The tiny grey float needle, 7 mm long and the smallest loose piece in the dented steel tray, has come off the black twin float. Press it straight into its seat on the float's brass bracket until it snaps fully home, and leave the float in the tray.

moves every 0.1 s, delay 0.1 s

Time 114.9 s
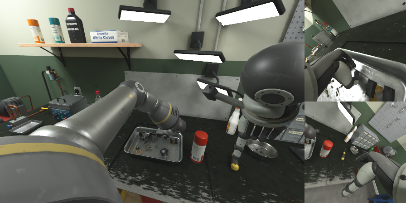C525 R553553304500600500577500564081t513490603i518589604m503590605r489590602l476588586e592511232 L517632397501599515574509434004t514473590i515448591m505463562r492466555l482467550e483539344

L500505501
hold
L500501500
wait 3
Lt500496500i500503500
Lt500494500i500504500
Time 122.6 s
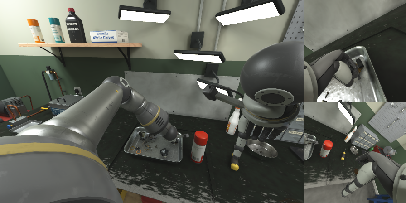C525 R553553304500600500577500564081t513490603i518589604m503590605r489590602l476588586e592511232 L532632387523597505501505400000t515467590i516456592m505464557r492465551l482467546e469535345

L500503500
Lt500499500i500501500
L500500500t500501500i500499500
L500498500
L500495500t500503500i500496500m500500501r500500501l500500501
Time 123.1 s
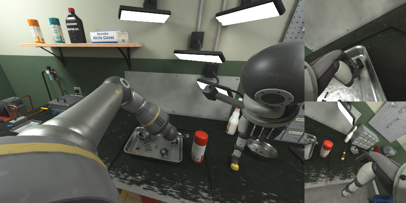C525 R553553304500600500577500564081t513490603i518589604m503590605r489590602l476588586e592511232 L532632387523597505501505400000t515467590i516455592m505464557r492465551l482467546e469535345

L499490500t500505500i499494500m500500502r500500502
L497485499t500503500m500501503
L493474496t500502500r500500502l500500501
L488464494m500500502l500500501
L479462492r500500502l500500501
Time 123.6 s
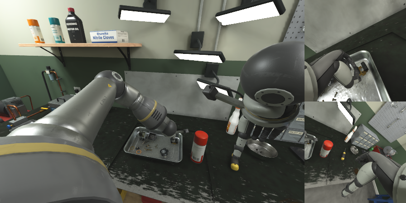C525 R553553304500600500577500564081t513490603i518589604m503590605r489590602l476588586e591511232 L528620386523597506501505400002t515471590i515449592m505464560r492465553l482467548e461527345

L472466489m500499501l500500501e458483492
L472476489m500499501
L476484491r500501501l500500501
L483491494m500500501
L490496496l501500501
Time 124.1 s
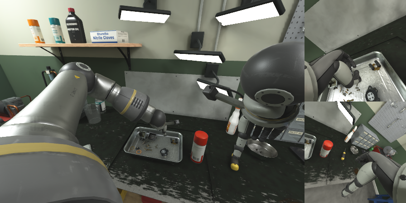C525 R553553304500600500577500564081t513490603i518589604m503590605r489590602l476588586e592511232 L515608381523597506501505400003t515472590i515449592m505463562r492466555l482467549e441524340

L495499498
hold
hold
hold
hold
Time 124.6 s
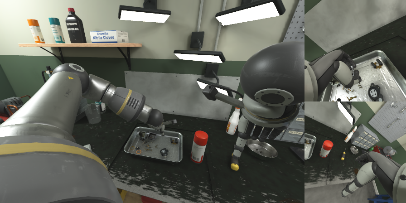C525 R553553304500600500577500564081t513490603i518589604m503590605r489590602l476588586e592511232 L514608381523597505501505400002t515472590i515449592m505464562r492466555l482467550e439524340

hold
hold
hold
hold
hold
